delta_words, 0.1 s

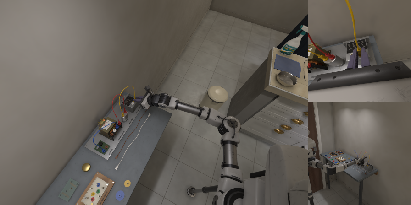R -54 849 568, -75 54 38, 46 1 89, 10. Base. Camera 960, 6 84 54, 100 -7 0

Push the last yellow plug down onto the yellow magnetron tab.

R left 1 down 9 away 1 tipaway 0 close 10
